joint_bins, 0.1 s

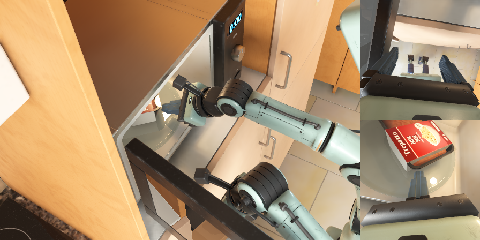R joints 88 -33 88 74 11 43 157, 482 -70 26, 81 4 -59, 29 -90 34, 0. L joints 26 -25 50 89 -6 83 -164, 237 98 11, 37 -9 -92, -7 -100 7, 94. Torso joints 239. Camera 60 439 828, 37 -49 -79, -85 -52 -8

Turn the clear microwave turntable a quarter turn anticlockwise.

129 123 126 127 134 129 128 0 128 128 129 128 128 128 128 255 128
